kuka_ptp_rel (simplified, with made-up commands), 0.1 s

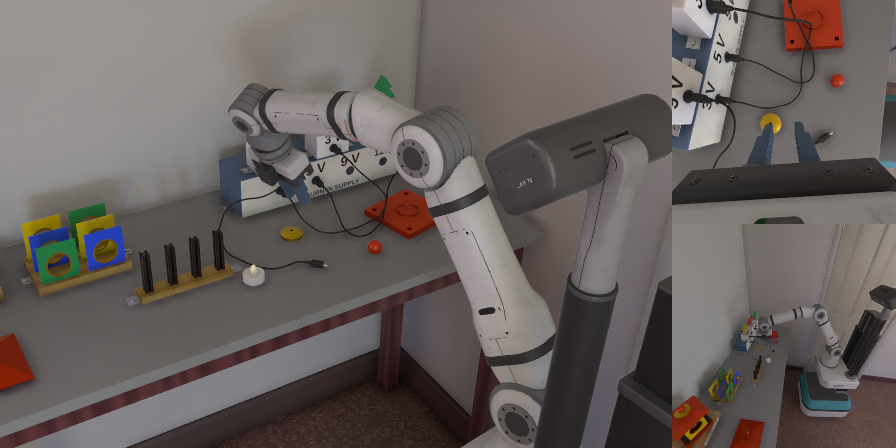R joints -10 29 78 -26 76 99, 655 6 850, 6 -42 -90, -99 -14 0, 27. Torso joints 216. Camera -496 824 1696, 66 -52 -54, -61 -79 2

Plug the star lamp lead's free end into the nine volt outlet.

PTP_REL {A1 -0.07, A2 0.40, A3 -0.36, A4 0.67, A5 1.51, A6 3.68}
